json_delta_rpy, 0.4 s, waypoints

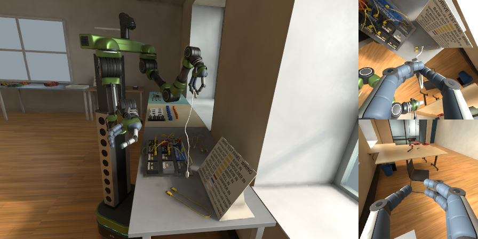R 472 -631 428, 15 -93 -34, -98 -20 9, 24, tips 0 -21 145, 12 20 146, -12 20 147. L 608 -113 560, 0 -23 -97, 92 -37 9, 0, tips 0 10 144, 12 2 140, -12 -14 146. Base. Camera 897 -1113 738, -34 88 -32, 93 38 5

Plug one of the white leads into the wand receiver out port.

{"right": {"position": {"x": -0.4, "y": -4.1, "z": -2.0}, "rotation": {"roll": 0.1, "pitch": 0.0, "yaw": 0.0}}, "left": {"position": {"x": -0.4, "y": -4.5, "z": -0.1}, "rotation": {"roll": 0.1, "pitch": 0.0, "yaw": 0.0}, "thumb": {"thumb_x": 0.0, "thumb_y": -17.3, "thumb_z": -8.1}, "index": {"index_x": 0.0, "index_y": 4.1, "index_z": -2.7}, "middle": {"middle_x": 0.0, "middle_y": 29.8, "middle_z": -17.1}}, "base": {"forward": -0.2, "left": -1.1, "turn_left": 0.0}}
